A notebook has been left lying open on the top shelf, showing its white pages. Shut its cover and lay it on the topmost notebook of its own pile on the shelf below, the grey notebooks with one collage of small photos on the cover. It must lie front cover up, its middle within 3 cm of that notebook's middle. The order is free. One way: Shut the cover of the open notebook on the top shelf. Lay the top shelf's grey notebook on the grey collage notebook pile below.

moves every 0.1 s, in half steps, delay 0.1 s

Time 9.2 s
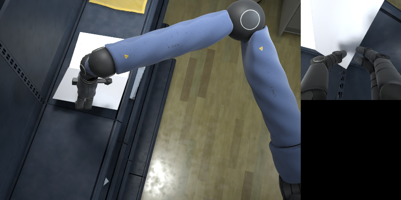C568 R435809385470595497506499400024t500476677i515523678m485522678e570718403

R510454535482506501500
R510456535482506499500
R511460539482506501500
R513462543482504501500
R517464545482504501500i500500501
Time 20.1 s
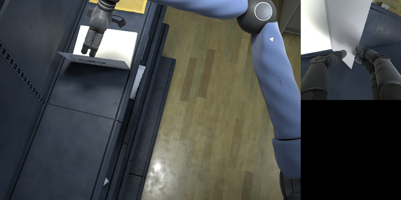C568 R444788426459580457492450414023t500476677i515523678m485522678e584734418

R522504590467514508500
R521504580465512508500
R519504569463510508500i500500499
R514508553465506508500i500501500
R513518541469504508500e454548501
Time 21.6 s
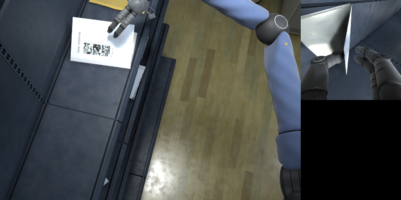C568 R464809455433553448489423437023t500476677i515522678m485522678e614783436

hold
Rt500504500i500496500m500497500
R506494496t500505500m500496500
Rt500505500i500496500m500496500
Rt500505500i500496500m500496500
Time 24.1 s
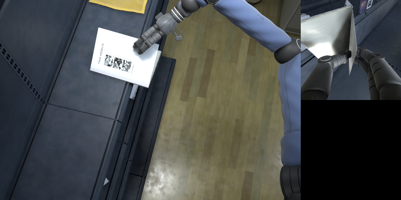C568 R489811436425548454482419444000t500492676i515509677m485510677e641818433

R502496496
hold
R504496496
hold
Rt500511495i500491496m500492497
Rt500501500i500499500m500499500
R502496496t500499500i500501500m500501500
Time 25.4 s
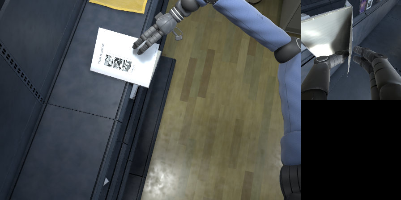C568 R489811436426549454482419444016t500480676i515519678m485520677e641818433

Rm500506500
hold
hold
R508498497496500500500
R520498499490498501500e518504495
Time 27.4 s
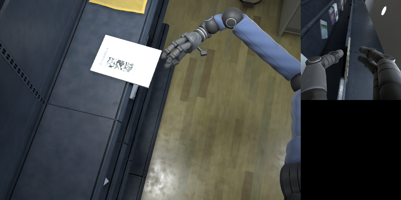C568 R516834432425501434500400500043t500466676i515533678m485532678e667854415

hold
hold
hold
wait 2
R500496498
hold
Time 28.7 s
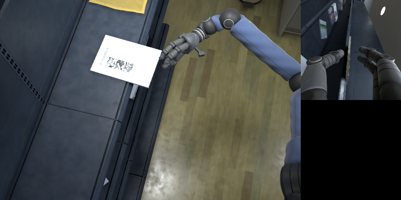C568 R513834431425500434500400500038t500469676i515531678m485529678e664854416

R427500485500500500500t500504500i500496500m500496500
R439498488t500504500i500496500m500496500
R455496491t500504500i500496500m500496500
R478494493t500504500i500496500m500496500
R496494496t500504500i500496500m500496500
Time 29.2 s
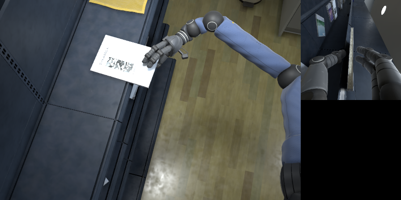C568 R496835429426500433500400500026t500475676i515525678m485524678e653852420

Rt500504500i500496500m500496500
Rt500504500i500496500m500496500
Rt500504500i500496500m500496500
Rt500504500i500496500m500496500
Rt500504500i500496500m500496500
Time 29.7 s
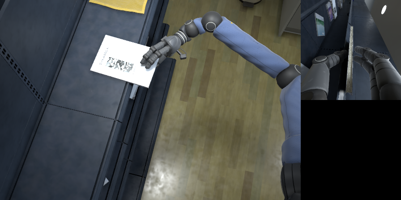C568 R495835429426500433500400500015t500481676i515519678m485518678e652853420

Rt500499500i500496500m500496500
R504496496t500499500i500496500m500496500
Ri500496500m500496500
Ri500496500m500496500
Ri500496500m500495500
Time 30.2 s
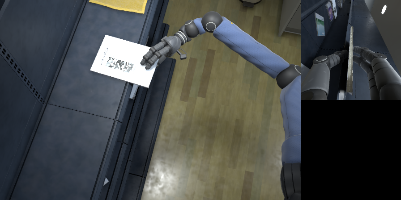C568 R495835429425500433500400500008t500482677i515513678m485512678e652853420

Ri500496500m500501500
Rt500508497i500495498m500494497
R504492496500500506500t500517493i500489495m500488494
R506482496499500516500t500523489i500483492m500482492
R512470495496498524500i500484492
R520460493496498526500i500483492
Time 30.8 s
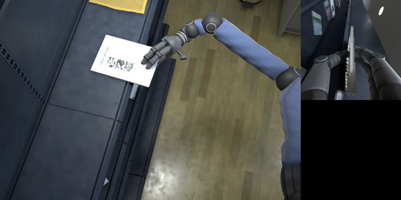C568 R496833428426494433507400501003t500484676i515511678m485508677e652855419

R523466491497500522500t500522490i500481491
R515480493t500521490
hold
hold
hold
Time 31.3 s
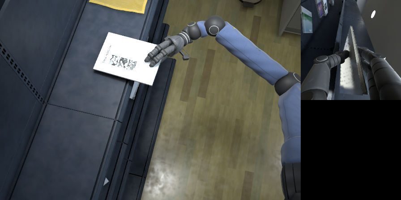C568 R499828428427484433518402503003t500485675i515512678m485509677e652862415

R533492490500498504500
R565492482499496508500
R590494476499494508500
R600496475499494508500
R604502473499492510500t500520491i500479490e572504469
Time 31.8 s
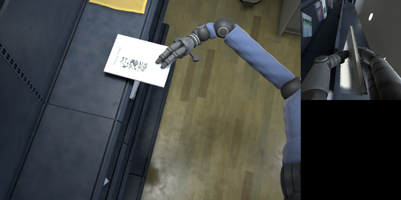C568 R513827425429481432522402504003t500485675i515512678m485509677e660865411

R604512475497492510500
R602522477497494508500
R600532481498494506500
R593546484500496506500
R581560489500498506500
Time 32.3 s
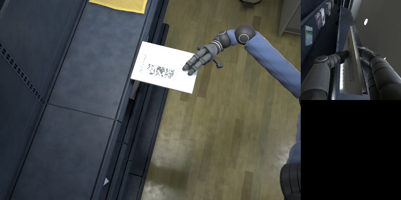C568 R540833420433476430527404507003t500485675i515512678m485509677e680869400

R558578496
R532592504498500502500
R499598514
R473596518500502498500
R453588521502504496500
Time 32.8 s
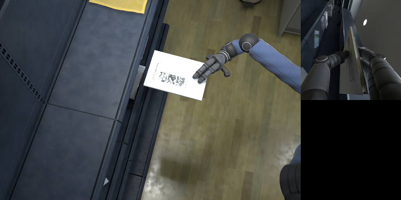C568 R549857421433474430528405509003t500485675i515512678m485509677e691864396

R442582522502506496500
R436574524i500478489m500485493
R430568525502506496500
R424562525
R420560525502506496500
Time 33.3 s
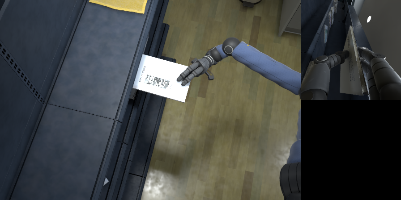C568 R533879429430476433526404507003t500485675i515512678m485509677e678862405

R416552526504506494500
R416550526504506494500
R414544526504506496500
R412540526504508496500
R416530522504508494500
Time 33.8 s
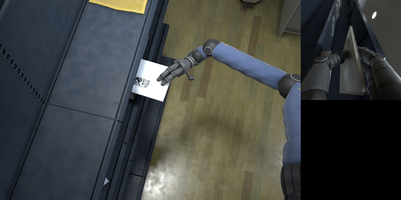C568 R510894436427480435522403505003t500485675i515512678m485509677e656863413

R427526519504506494500
R443524514504504496500
R457528509504502494500
R474530504503502488500
R486528501503504484500
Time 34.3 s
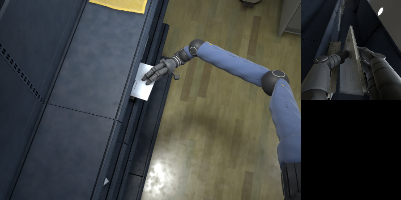C568 R493904441424486436517401502003t500485675i515512678m485509677e638862417

R496522496503504478500
R500514496502502476500
R502504496501500484500
hold
hold
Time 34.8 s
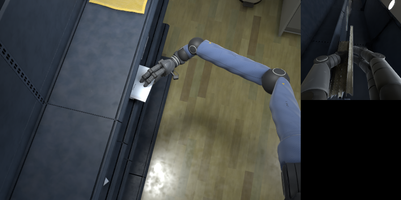C568 R492909441422499437501400500002t500484676i515510677m485509677e638860419

R502500496500500498500t500516493i500486493m500488495
Rt500505498i500495498m500496498
Rt500499500i500501500m500501500
Rt500498500i500502500m500501500
Rt500496500i500502500m500502500
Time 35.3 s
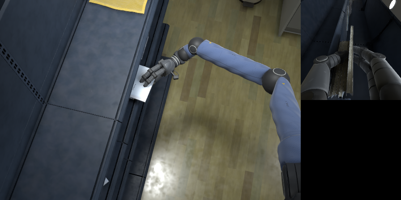C568 R492910441422500438500400500006t500483676i515512678m485512678e638860419

Rt500495500i500503500m500503500
Rt500494500i500509499m500511499
Ri500511500m500512500
R502494496i500507500m500508500
Rt500499501m500502501
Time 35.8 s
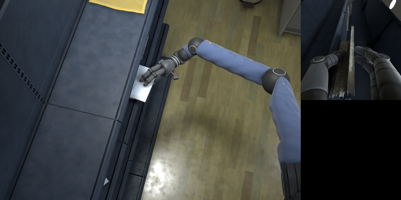C568 R492910441422500437500400500023t500477676i515522677m485523678e638860419

R506494494m500499500
R527496486502500500500i500499500
R552496477504502496500
R572492471507504490500e570520477
R580482469511504485500e574526467
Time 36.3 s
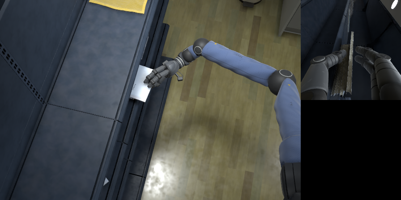C568 R499910439421504438497400498024t500476677i515522678m485523678e645861417

R556472474515502481500e561502482
R523466482515502479500e540476505
R495468492515504479500
R484474497513504481500
R486484499509502489500
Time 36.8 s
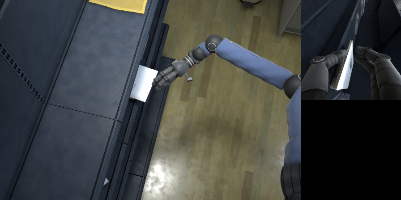C568 R508904435421526444479403485024t500476677i515522678m485523678e662862412

hold
hold
R502496496500500500500
hold
R492496499
R482494505
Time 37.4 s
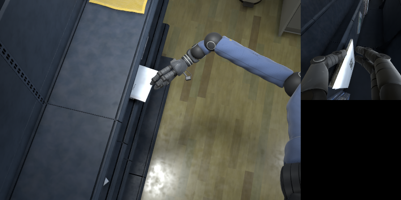C568 R506903435422530445475405482024t500476677i515522678m485523678e662859414

R469494508
R463496512
R459498511
R459496513
R461494511
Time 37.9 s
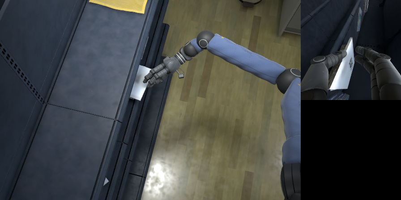C568 R497903438422530445475405483024t500476677i515522678m485523678e653857417

R463494510
R469496508t500500499
R478496507
hold
R500496498
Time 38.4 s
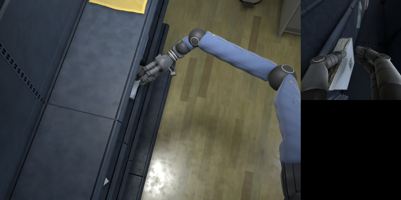C568 R488903441422530445475405483024t500476676i515522678m485523678e644855420

hold
hold
R525496492t500495500i500506500m500505500
R553492484t500486500i500514500m500513500
R582486475t500483500i500517500m500517500
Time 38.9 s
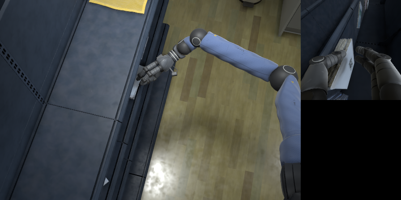C568 R491903441422531445475405482029t500473676i515525678m485525678e646855420

R596480470
R592480472t500494500
R576484477
R543490487
R515496493
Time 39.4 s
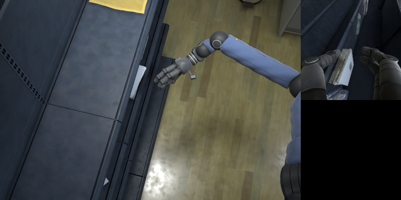C568 R513898435422531446475405482059t500459676i515540678m485540678e667859412

hold
hold
R500498498500498500500
hold
hold
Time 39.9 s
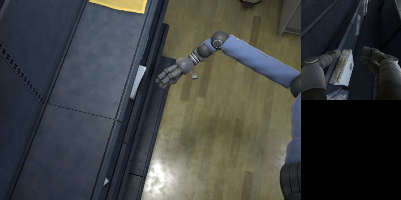C568 R514899435422531445475405482059t500458676i515540678m485540678e668859412

hold
hold
hold
hold
hold
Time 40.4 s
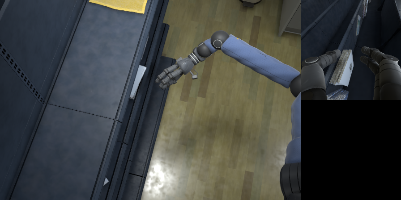C568 R514899435422530445475405482059t500458676i515540678m485540678e668859412

hold
hold
hold
hold
hold
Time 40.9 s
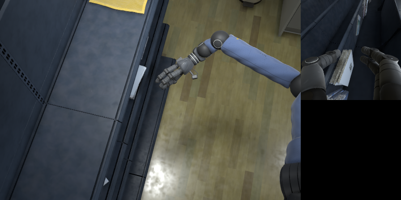C568 R514899435422530445475405482059t500458676i515540678m485540678e668859412

done
